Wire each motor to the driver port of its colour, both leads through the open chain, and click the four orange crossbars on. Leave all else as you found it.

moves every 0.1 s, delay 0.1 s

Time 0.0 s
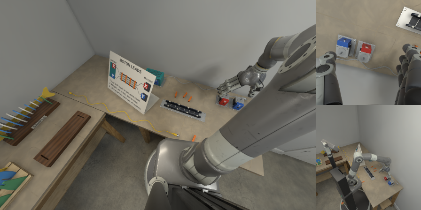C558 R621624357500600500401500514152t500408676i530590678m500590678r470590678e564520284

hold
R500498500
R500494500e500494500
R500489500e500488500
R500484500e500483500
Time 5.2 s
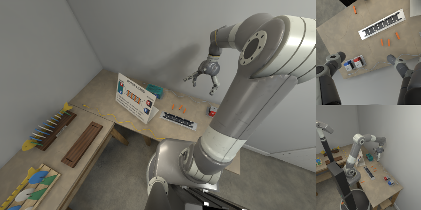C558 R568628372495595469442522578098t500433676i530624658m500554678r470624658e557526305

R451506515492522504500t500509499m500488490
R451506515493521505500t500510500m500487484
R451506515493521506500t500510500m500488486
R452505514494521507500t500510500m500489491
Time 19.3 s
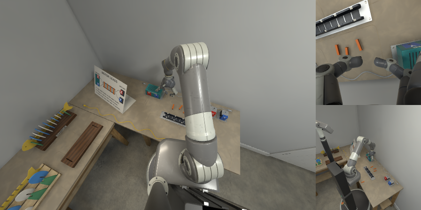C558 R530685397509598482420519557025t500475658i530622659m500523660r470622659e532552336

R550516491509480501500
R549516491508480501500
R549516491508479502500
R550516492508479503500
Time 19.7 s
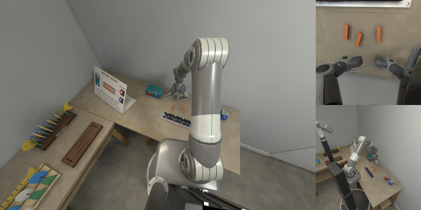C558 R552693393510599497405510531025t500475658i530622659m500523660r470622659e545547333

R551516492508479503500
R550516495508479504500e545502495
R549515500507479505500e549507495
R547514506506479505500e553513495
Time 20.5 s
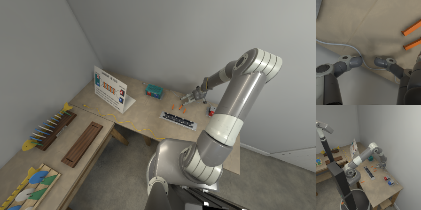C558 R590705400491598516405496470025t500475658i530622659m500523660r470622659e588558329

R512503511
R503501503501498501500
hold
hold
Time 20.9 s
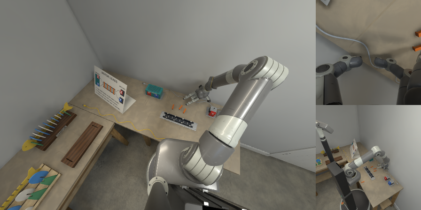C558 R594705403488598518407495464025t500475658i530622659m500523660r470622659e594562328

hold
R500500500
hold
R500501501
hold
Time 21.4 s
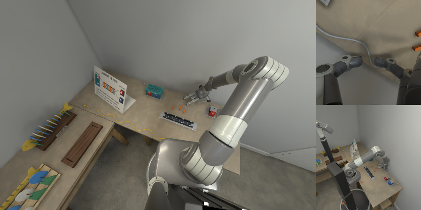C558 R594705403488598518407495465025t500475658i530622659m500523660r470622659e594562328

hold
hold
R499510501
R498521503
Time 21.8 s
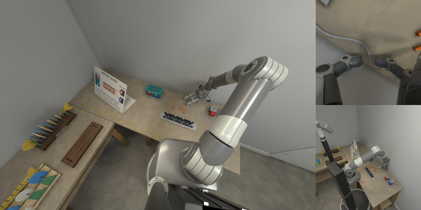C558 R593707403488598518407495465025t500475658i530622659m500523660r470622659e594563329

R497525504500500499500
R497521504
R498516503
R499511502
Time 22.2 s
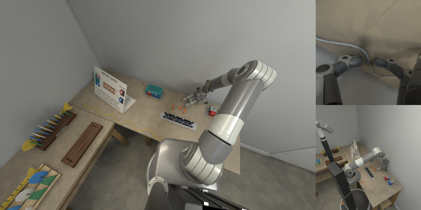C558 R592717405488598518407495465025t500475658i530622659m500523660r470622659e594570333

R499506500
hold
R499502500
hold
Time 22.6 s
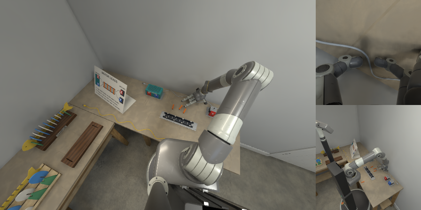C558 R592718405489598518407496465024t500476657i530622659m500523660r470622659e594571334

Rt500503501i500503497m500496500r500502498
Rt500504501m500495500
Rm500495500
R499502499t500503501m500495500
Rt500503501i500503497m500495500
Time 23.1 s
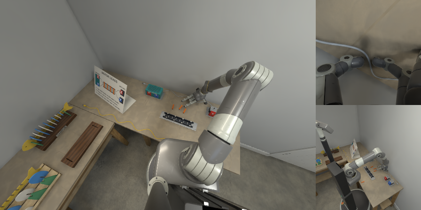C558 R592718405489598518407496465015t500479657i530622660m500518660r470621660e594571334

Rm500495500
Rt500503501m500495500
Rt500503500m500495500
Rt500504500m500495500
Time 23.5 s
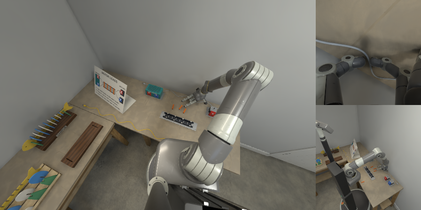C558 R592718405489598518407496465007t500482657i530621660m500512660r470621660e594571334

Rm500495500
Rt500504501m500495500
Rt500504501m500495500
Rt500504501m500495500
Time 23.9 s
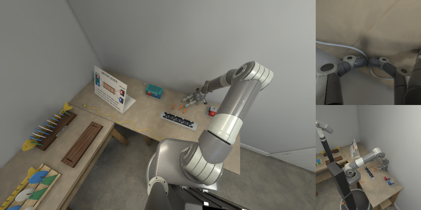C558 R592718405489598518407496465000t500486657i530621660m500507660r470621660e594571334

Rt500504501
Rt500499500m500499499
Rt500505497i500502498m500490494r500501499
Rt500510493i500498501m500482488r500498502
Rt500514492i500494505m500477484r500494505
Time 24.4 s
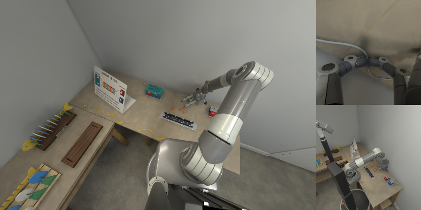C558 R592718405489598518407496465000t500486658i530621661m500506660r470621661e594571334

R500501499i500492506r500492506
R500497497i500492506r500491506
R500491494t500514491i500492506r500493505
R502485491t500515491i500494504r500492505
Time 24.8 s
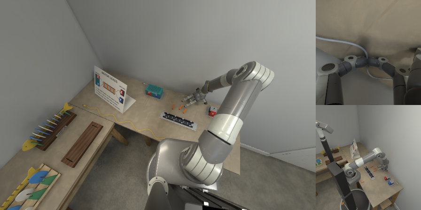C558 R592716404488598517407495465000t500487658i530613667m500506661r470611668e594569332

R502483490i500498501r500492505
R501488494t500512493m500481487
Rt500508495i500501499m500486491r500493504
Rt500507496i500503498m500487493r500494503
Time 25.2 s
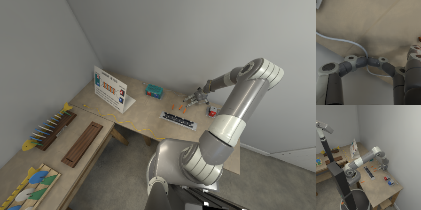C558 R593711401489598518407496465000t500487658i530603673m500506661r470604672e594564329

Rr500496502
Rr500497501
R499496499t500508495i500505497m500487492r500498501
R498488498r500498501
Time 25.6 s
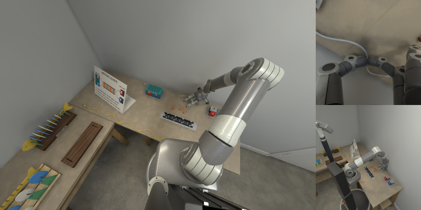C558 R593711401488598518407495465000t500487659i530603674m500506662r470598675e594564329

R496478497i500505497r500497501
R494469497r500498501
R492463496
R491459497t500509494m500485490r500499500
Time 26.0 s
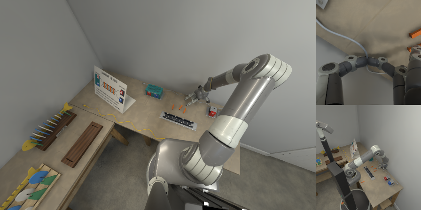C558 R590700400489598518407496465000t500487659i530607671m500506662r470596676e591554324

R489458498500500501500t500511493m500483488
R488457499t500512492m500481486
R487457501t500514491m500479485e482476484
R487457501t500515490m500477483
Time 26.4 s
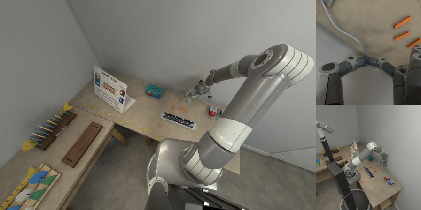C558 R585681399488598519407495465000t500487659i530608671m500506662r470594676e584542315

R486457501499499500500m500476482
R485457502t500516490
R483457504
R481459505
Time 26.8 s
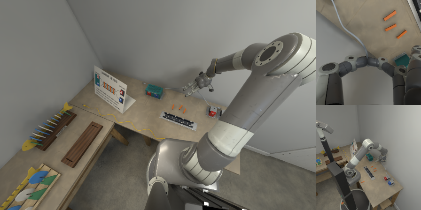C558 R579661400488598518407495464000t500487659i530608670m500506662r470594676e576533308

R478461506
R475462508
R473464509
R471467510499499501500t500515490m500476483
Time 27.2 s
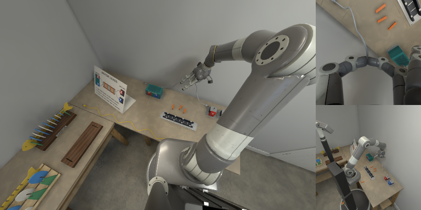C558 R569644402488598518407495464000t500487659i530608670m500506662r470594676e568528303

R469468511t500514491m500478485r500499500
R468469511500499500500
R466471508
R464473505t500511493i500499501m500483489r500499501
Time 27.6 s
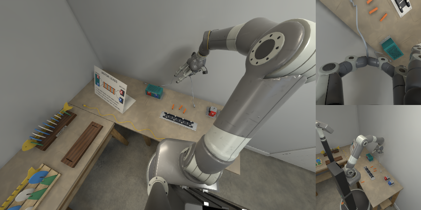C558 R555630407488598518407495463000t500487659i530608670m500506662r470593676e562526302

R463476501t500509494m500487491
R462480497
R460484493i500501499r500501500
R460488488500499500500
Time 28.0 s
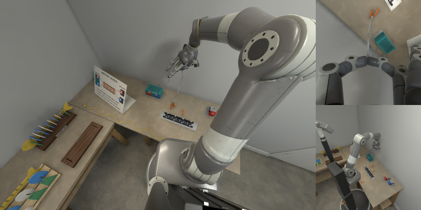C558 R538620406488598518407495463000t500487659i530606671m500506662r470593677e556524300

R462491484i500500499
R465494479i500497502
R468495474499499501500i500495503
R472497470i500494503
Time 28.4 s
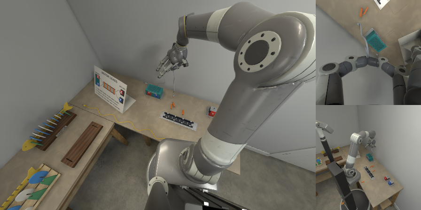C558 R521616398488598518408495462000t500487659i530606671m500506662r470594677e550521292

R478498467i500498501
R482500464499499500500i500498501
R486501463t500510494i500497501m500484490
R487501463t500509494i500497501m500486490
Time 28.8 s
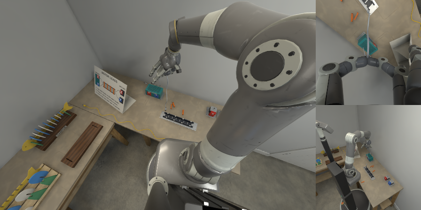C558 R512616383487598517408495461000t500487659i530602674m500506662r470594677e545517279

R488501463498500500500t500511493m500483489
R488502463t500512492i500497501m500481487
R488502464498499499500t500514491i500496502m500479485
R488502464
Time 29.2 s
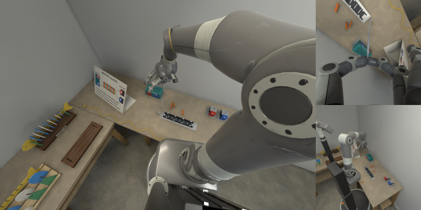C558 R507617367488598516408495461000t500487659i530597675m500506662r470594677e539515264

R489501466
R492501473t500515490m500477483
R495501482t500516489m500475481
Rm500476482
